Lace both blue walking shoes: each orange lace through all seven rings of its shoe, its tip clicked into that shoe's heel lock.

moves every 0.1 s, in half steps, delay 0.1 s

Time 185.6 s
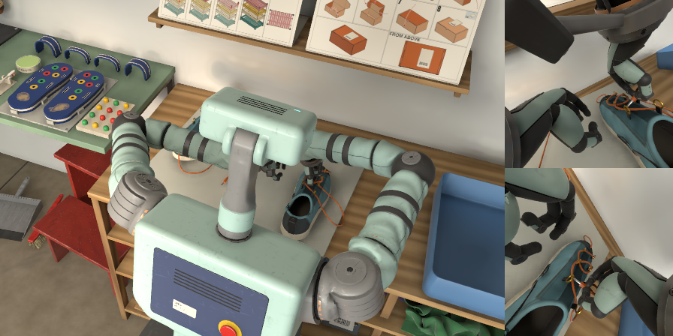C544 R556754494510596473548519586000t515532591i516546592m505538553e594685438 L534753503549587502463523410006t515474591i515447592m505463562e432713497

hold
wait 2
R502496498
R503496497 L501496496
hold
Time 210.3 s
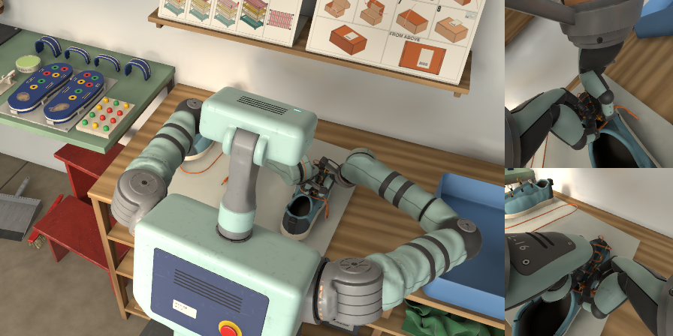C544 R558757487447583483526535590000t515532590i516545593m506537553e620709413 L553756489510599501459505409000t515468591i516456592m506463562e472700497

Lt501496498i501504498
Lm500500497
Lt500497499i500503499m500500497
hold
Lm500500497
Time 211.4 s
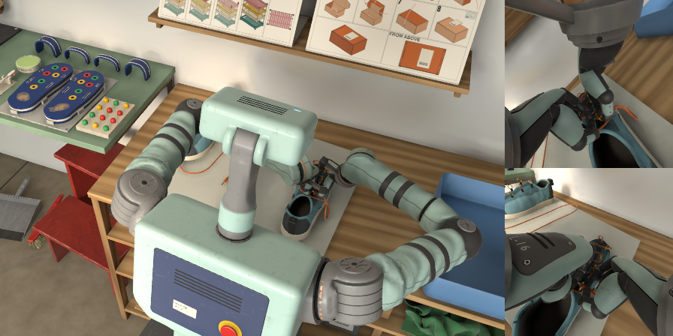C544 R558757487447583483526535590000t515531590i516545593m506537553e620709413 L553756489510599501459505409000t515468590i516457591m506463554e472700497

Rt500499500
Rt500498500i500502500
Rt500497500i500503500
Rt500495500i499506500m500500501
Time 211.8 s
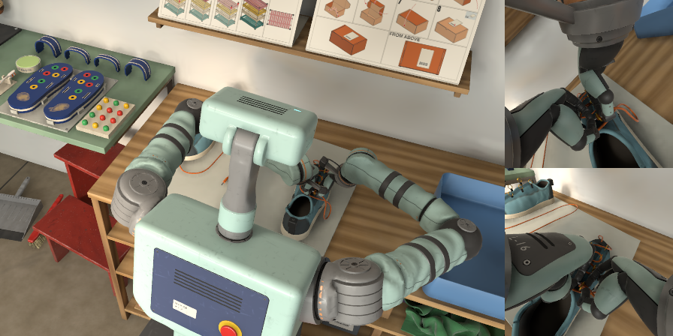C544 R558757487447583483526535590000t515530591i516547593m506537553e620709413 L553756489510599501459505409000t515468590i516457591m506462553e472700497

Rt500496500i499507499m500499505
Rt500499500i499504499m500499507
Ri499501499m500499506
Rm500500505
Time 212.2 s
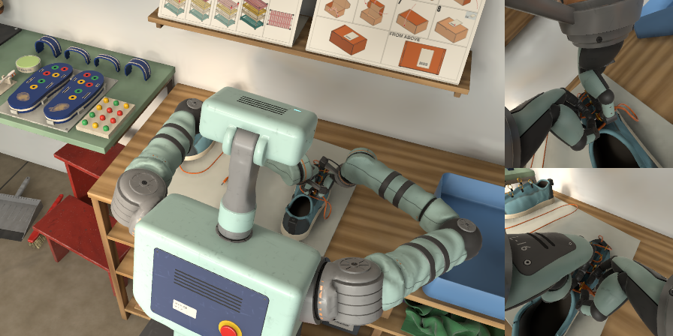C544 R558757487447583483526535590006t515526591i515553592m506536558e620709413 L553756489510599501459505409000t515468590i516457591m506462553e472700497

Ri500499500
hold
L498496498
L494496501
R500496498 L492494502
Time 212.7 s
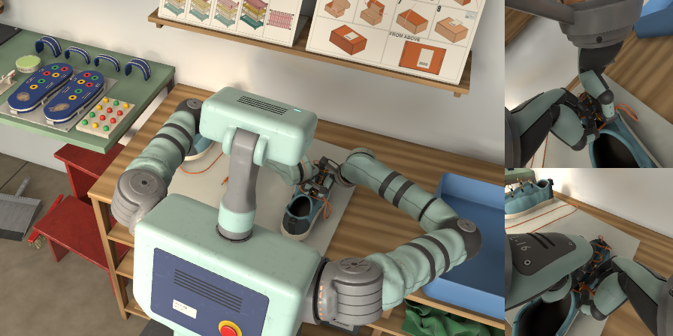C544 R558757487447583483526535590005t515527590i515553592m506536562e620709413 L553756489510599501459505409000t515468590i516457591m506462553e472700497

R502496498 L490494502
R503496497 L488494503502502500500
R505494497m500500501 L488494501
R509490496 L488494501502500498500
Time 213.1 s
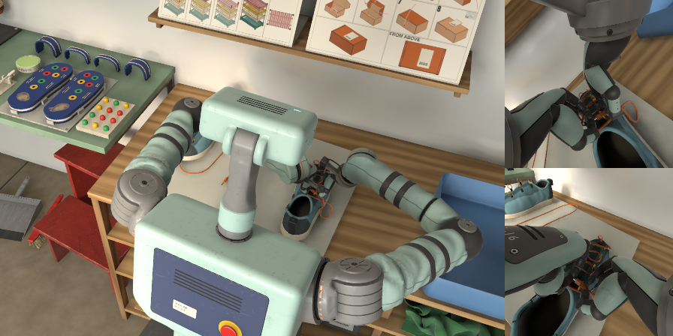C544 R559757487447583483526535590005t515527590i515552592m506536562e620709412 L552755490510599502459506409000t515468590i516457591m506462553e470700498

R513488495 L488494503503500497500
R516488496 L490494502
R516488496 Le498494500
R510490498 L496496499502500500500
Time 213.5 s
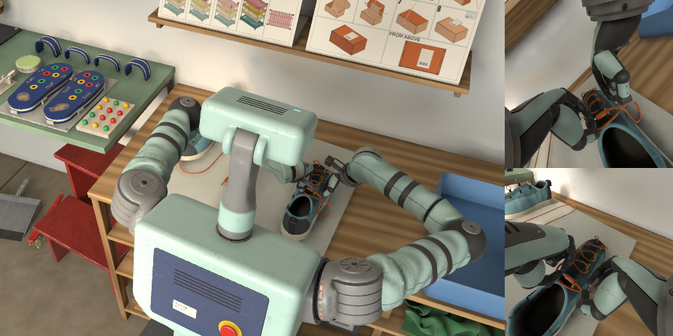C544 R562755486447583483526535590004t515527590i515552592m506536562e621708410 L550754491511599503459508409000t515468590i516457591m506462553e467700498

R503494497
hold
hold
hold
R482494504500504500500
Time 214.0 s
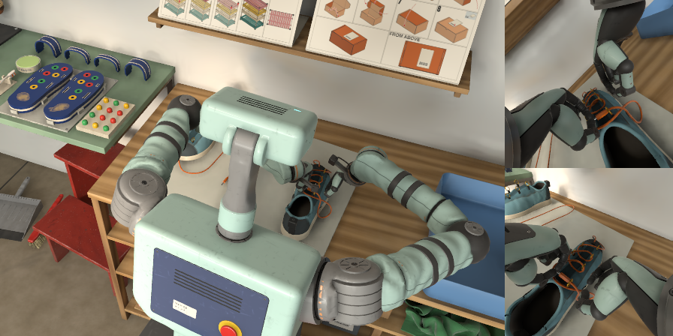C544 R563754486447583483526535590004t515527590i515552592m506536562e622707410 L549754491512599504459509409000t515468590i516457591m506462553e467699498

R468492511502508498500
R465494510501508496500
R469496507501506496500
R476502503
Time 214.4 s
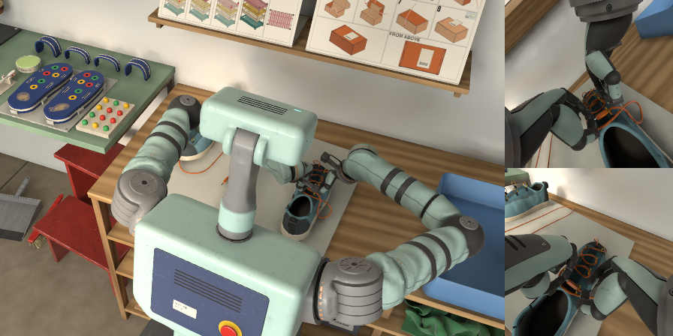C544 R558753488447584485531535589004t515527590i515552592m506536562e620707413 L549754491512599504459509409000t515468590i516457591m506462553e467699498

R484508500
R487508499
R489508498
R491504498
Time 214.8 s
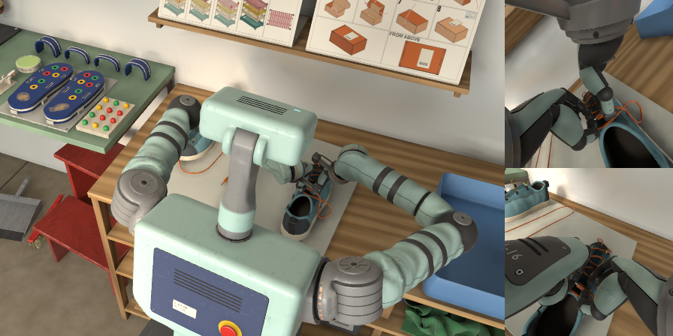C544 R555755489448584486532534588004t515527590i515552592m506536562e618708416 L549754491512599504459509409000t515468590i516457591m506462553e467699498

hold
hold
Rt500502500i500497500
Rt500504500i501495500
Ri501495500
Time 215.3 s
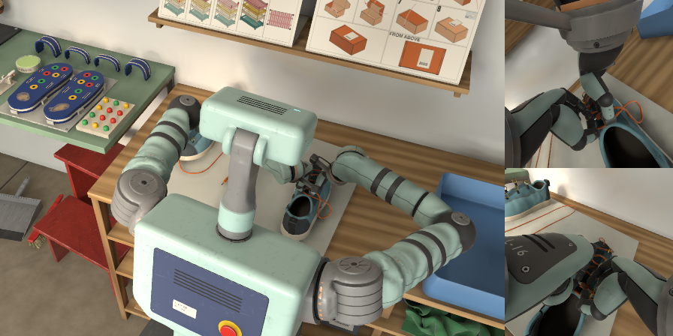C544 R554756488448584486532534588004t515527591i515552592m506536562e618708416 L549754491512599504459509409000t515468590i516457591m506462553e467699498

Rt500503500i501495500
Rt500498500i500495500
Rt500500499i500498499
Rt500504497i500497497m500500498
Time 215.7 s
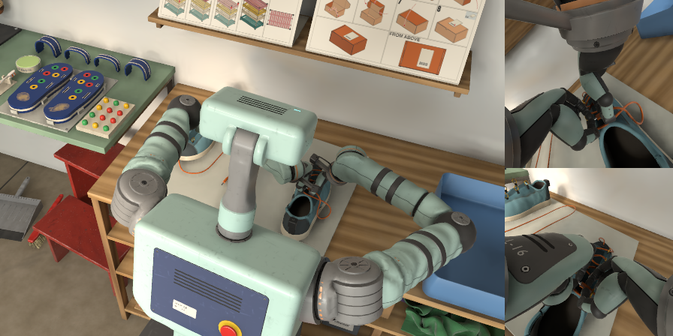C544 R554756488448584486532534588000t515529591i516547592m506536562e618708416 L549754491512599504459509409000t515468590i516457591m506462553e467699498

Rt501508496i501495496m500500497
hold
Rt501507497i501494497m500500497
Rm500500497
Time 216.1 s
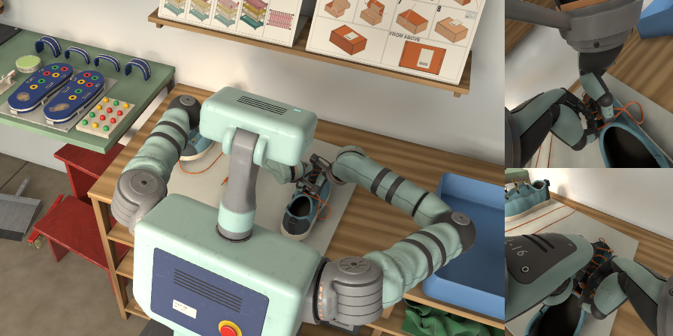C544 R554756488448584486532534588000t515531589i516546591m506536560e618708416 L549754491512599504459509409000t515468590i516457591m506462553e467699498

hold
Rm500500497
hold
hold
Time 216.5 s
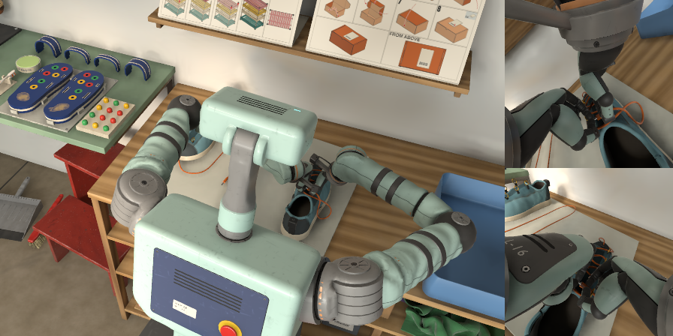C544 R554756488448584486532534588000t515531590i516546592m506536557e618708416 L549754491512599504459509409000t515468590i516457591m506462553e467699498

Ri502493496m500500498
hold
hold
Rm500501499
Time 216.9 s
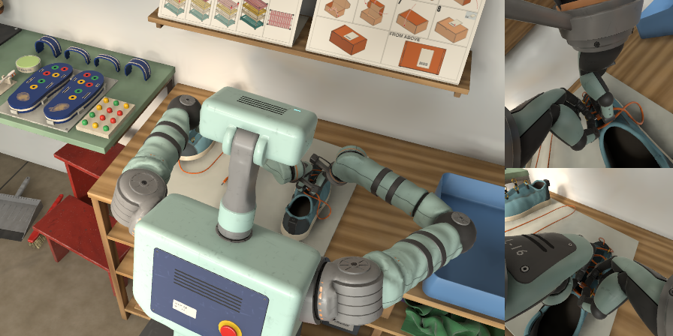C544 R554756488448584486532534588000t515531590i518546592m506536554e618708416 L549754491512599504459509409000t515468590i516457591m506462553e467699498

hold
hold
hold
Rt501508497i500492495 Lt500495498
Rt502513493i501488491 Lt500498499i500502499
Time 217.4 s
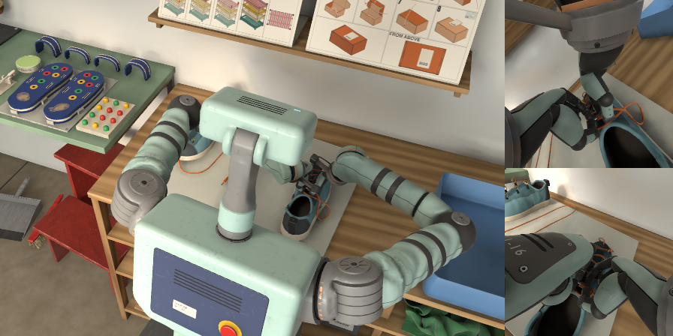C544 R554756488448584486532534588000t515531590i518546592m506537553e618708416 L549754491512599504459509409000t515468590i516457591m506462553e467699498

Rt502514492i500486489 Lt500501500i500499500
Rt502515491i499485488
Rt503515492 Lt500503500i500498500
Ri503485489 Lt500504500i499496500m500500501
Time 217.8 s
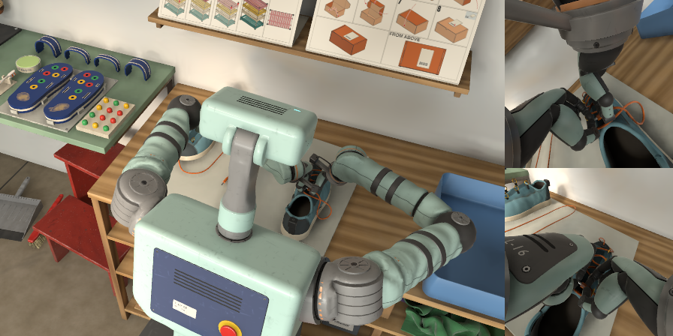C544 R554756488448584486532534588000t514532590i516546592m506537553e618708416 L549754491512599504459509409000t515469590i516456591m506462553e467699498

Rm500500499 Lt500505500i499492500m500501504
Lt500503500m500500505
Lm500500505
Lm500500505
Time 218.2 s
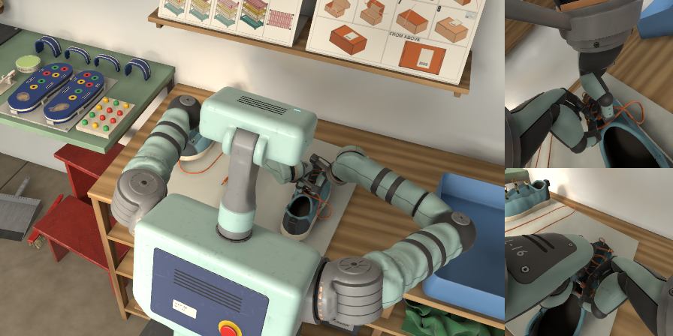C544 R554756488448584486532534588000t514532590i516546592m506537553e618708416 L549754491512599504459509409004t515473590i515449591m506463556e467699498

hold
L496492499m499501503
L492486500
R496496499 L486480501
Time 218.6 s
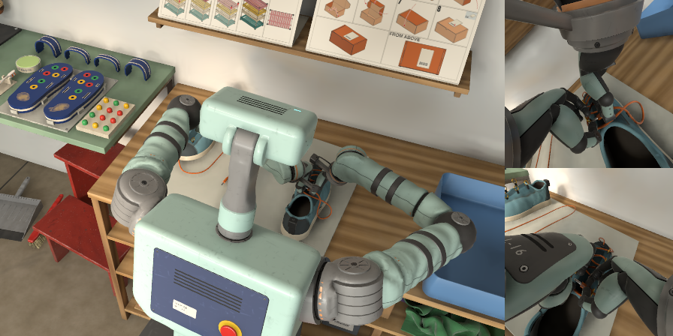C544 R554756488448584486532534588000t514532590i516546592m506537552e618708416 L549754491512599504459509409006t515474590i515448591m506463561e467698498

R492494500 L480478504
R486490501 L473476508
R480486504 L467474509
R482482504 L469472509
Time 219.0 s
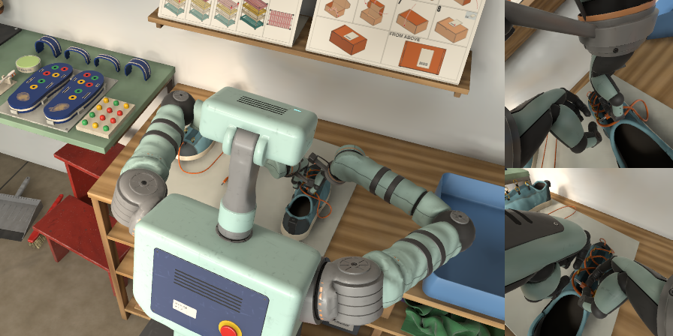C544 R552755489447584486532534588000t514532590i516546592m506537552e617708417 L545750492512599504459509409005t515474590i515448591m505464562e462696499

R488482503 L473474508
R488484503 L477480505
R486488503 L477486505
R484490504 L473488508
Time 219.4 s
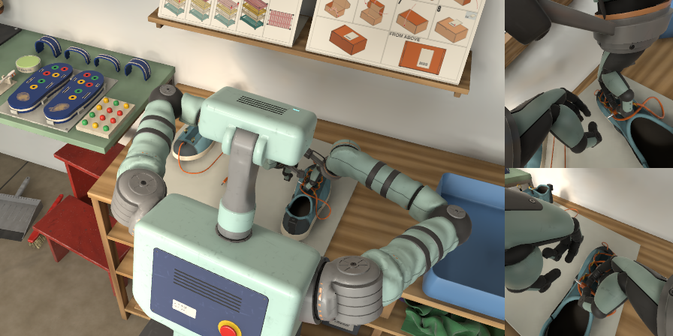C544 R549752490448584486532534588000t514532590i516546592m506537552e615706420 L539745495512599504459509409005t515474590i515448591m505464562e456692500

R480488504502500500500 L470488511
R476478501508496498500 L458490514496504499500
R470464496514490499500 L447496518491506498500
R461450492523484501500 L458500515489506498500
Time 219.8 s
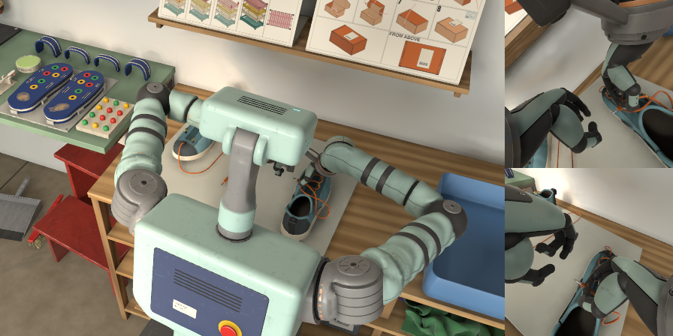C544 R545750491448585488531532590000t514532590i516546592m506537552e614705422 L532743497512599503457508410005t515474590i515448591m505464562e446691500

R459440493529478500500 L479500507487506499500
R463440492531478499500 L500500500487506499500
R469442491531480499500 L513498495489506496500
R474446492532480497500 L515498493489506496500
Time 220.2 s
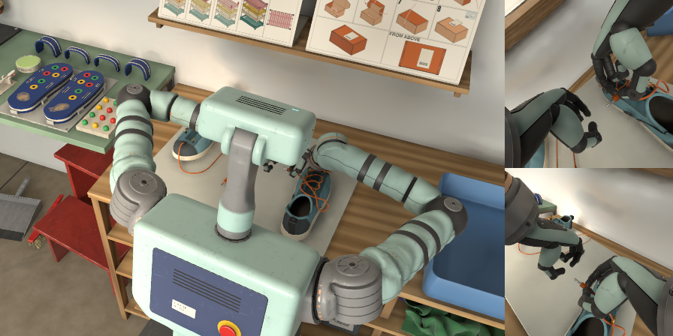C544 R537738491450587498518513598000t514532590i516546592m506537552e614703423 L527744499513599493453500412005t515474590i515448591m505464562e437692499

R476448493532480495500 L513498493489506496500
R480448492532480495500 L505500497489506496500
R484450491532480495500 L496500499489508496500
R486454491534480495500 L490500502489508498500
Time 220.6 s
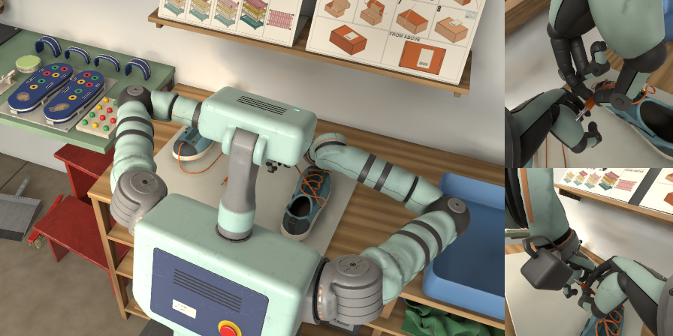C544 R532727490453587512502488599000t514532590i516546592m506537552e614702422 L529744498515597484449494414005t515474590i515448591m505464562e437693499

R488460490532480495500 L488500503489506498500
R490466490531480493500 L488498503489506496500
R493472487531480491500 L490498502487506497500
R496480484528478490500 L490500502487506497500
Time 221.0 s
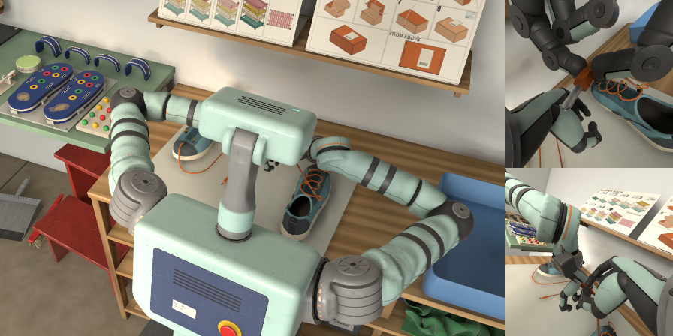C544 R529718489455585526486465593000t514532590i516546592m506537552e616704420 L527745499516595475444488418005t515474590i515448591m505464562e432694498

R498488484528478490500 L490500500489506496500
R502496481528478488500 L490500500489506498500
R505502478528478486500 L490500500489506498500
R507508478527478484500 L489500496489506496500
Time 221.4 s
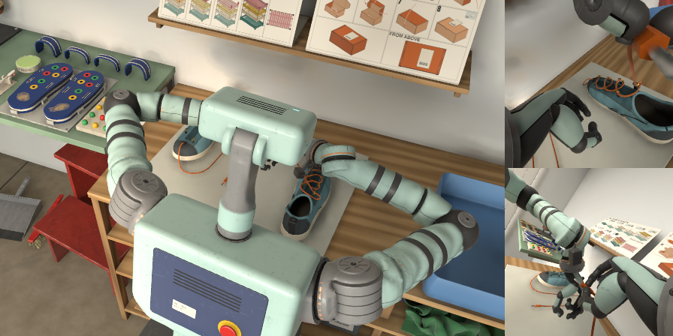C544 R529716486457582537468448579000t514532590i516546592m506537552e619706415 L525745499516592465440481422005t515474590i515448591m505464562e429696497

R507510478525478484500 L488500490491506496500
R509512477525478484500 L490500482491506498500
R509514477525478482500 L490502474494504499500
R511514477525478482500 L490504472494504499500
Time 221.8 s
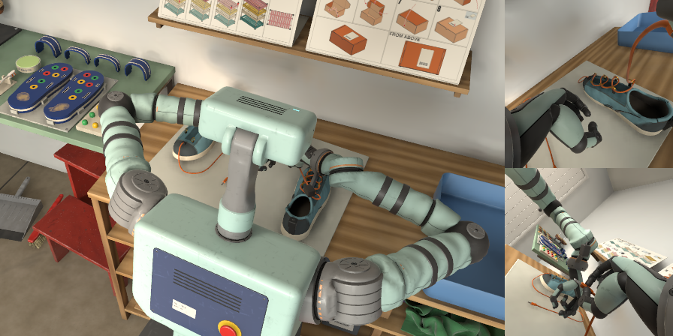C544 R531718482461579547449439560000t514532590i516546592m506537552e622708409 L523746497517589457436477427005t515474590i515448591m505464562e426697496

R509512477525478484500 L490504472494504499500
R509512477525478484500 L491502471496502499500
R509514477525478482500 L494500473
R510514479527478482500 L494500475
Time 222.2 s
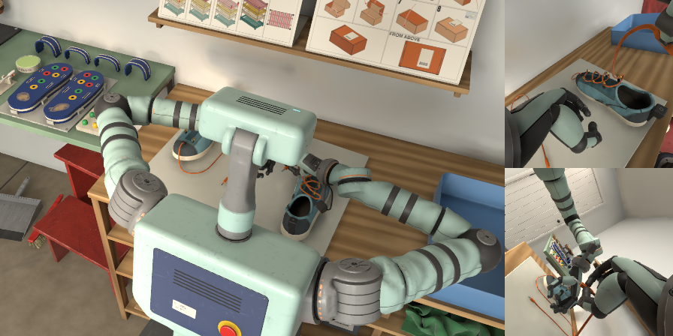C544 R534721477463574556432437538000t514532590i516546592m506537552e626705402 L521747491516587454434474429005t515474590i515448591m505464562e423697495

R512514479527478482500 L494500475
R509512477525478482500 L497500478
R509512477525478482500 L498500480
R509514477525478482500 L496500484
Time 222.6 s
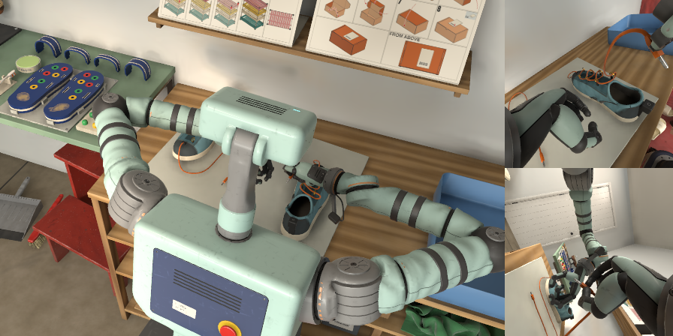C544 R536725473462567564419442513000t514532590i516546592m506537552e627697398 L520748486517587454434475429005t515474590i515448591m505464562e422697495

R510514479525478482500 L497498488
R510514479525478482500 L498498490
R508514480525478482500 L498498490
R506516480525478484500 L498498492
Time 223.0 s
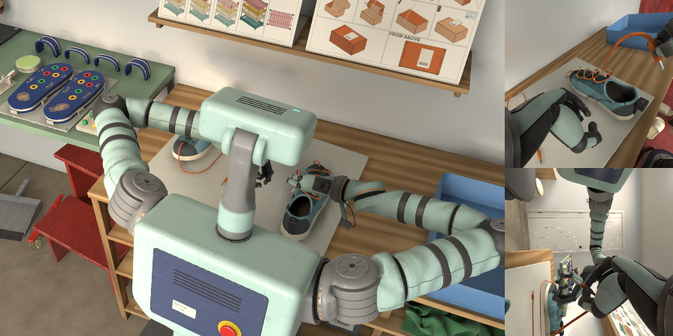C544 R538728469460559570412454488000t514532590i516546592m506537552e627688395 L519748484516587453434474429005t515474590i515448591m505464562e422697495

R506520482528478486500
R503524485529480485500
R502528489530482487500
R498530492530482489500
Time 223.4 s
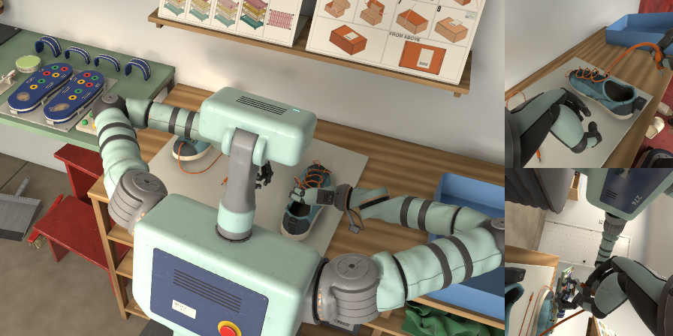C544 R540733465455549575411470466000t514532590i516546592m506537552e628688395 L519748483516587453434474429005t515474590i515448591m505464562e422697495

R497532495532482489500
R495536497533484491500
R493536497531484493500t504515491
R495534497527486494500
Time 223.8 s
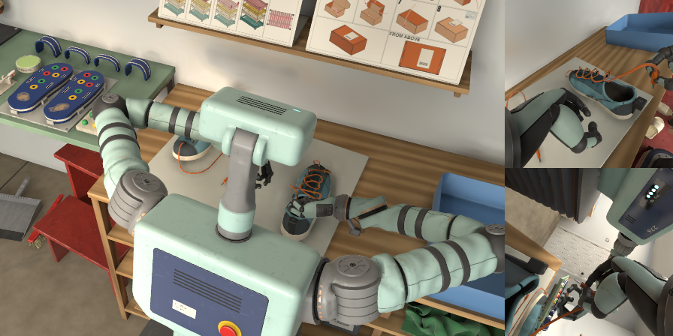C544 R539740465448534578415487449000t514532590i516546592m506537552e628696396 L519748483516587453434474429005t515474590i515448591m505464562e422697495

R495534497521490493500
R495528497513494495500
R500518498
R500508498
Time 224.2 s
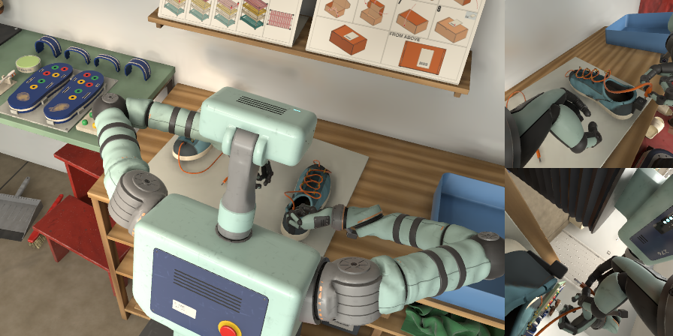C544 R538748464442523578419500441000t515532590i516546592m506537552e627703398 L519748483516587453434474429005t515474590i515448591m505464562e422697495

hold
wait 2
R500498498
hold
hold
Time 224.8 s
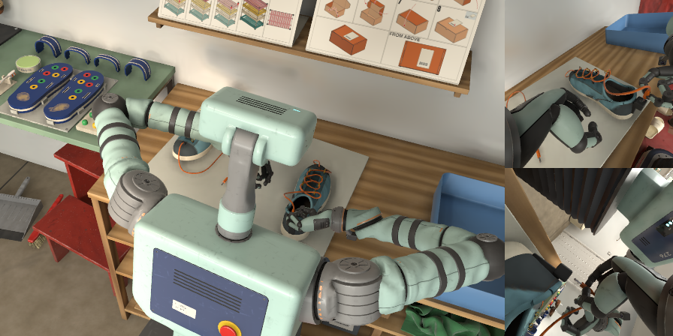C544 R538749464442523578419500441000t515532590i516546592m506537552e627704398 L519748483516587453434474429005t515474590i515448591m505464562e422697495

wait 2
R500500500502502500500
R502504502504502499500
R502504502
R502504500
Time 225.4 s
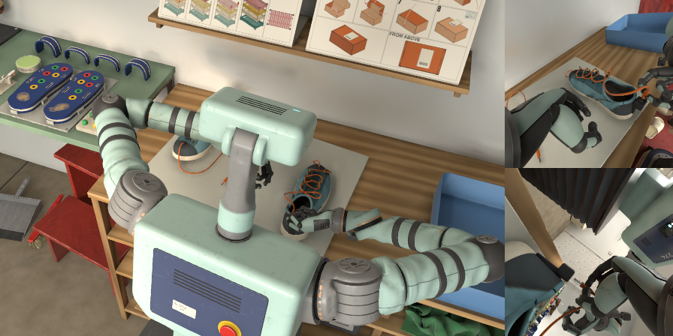C544 R539750465443522579419501441000t515532590i516546592m506537552e627705398 L519748483516587453434474429005t515474590i515448591m505464562e422697495

R502504498
R503504497
R502502498
R500500498
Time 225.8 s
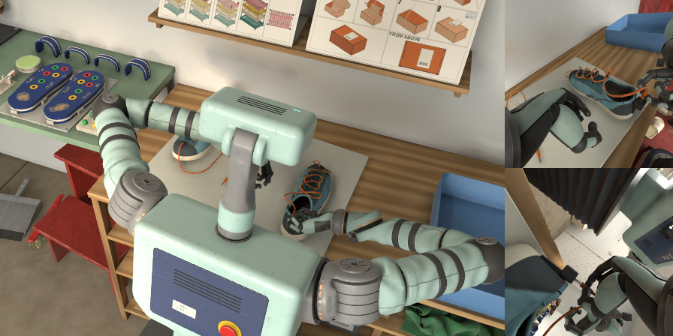C544 R539751465443522579419501441000t515532590i516546592m506537552e627706397 L519748483516587453434474429005t515474590i515448591m505464562e422697495

R500500498
R500500498
hold
hold
hold
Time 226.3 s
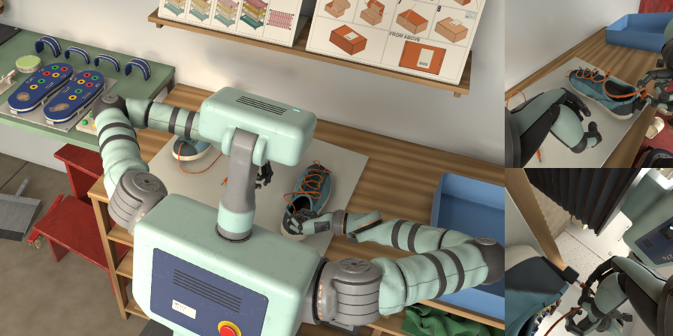C544 R539752465443522579419501441000t515532590i516546592m506537552e627706397 L519748483516587453434474429005t515474590i515448591m505464562e422697495

R500502498t504518488i504482485
R500506498t505519488i505481485
R500508498i505481484
R500510498
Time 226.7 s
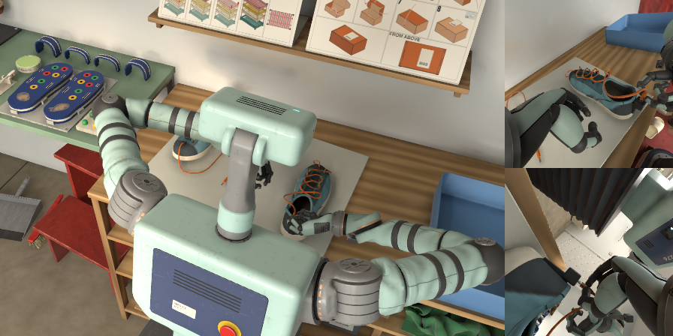C544 R539753465443522579419501441000t515532591i516545592m506537552e627707397 L519748483516587453434474429005t515474590i515448591m505464562e422697495

R500510498
R500512498
R500512498
R502510498
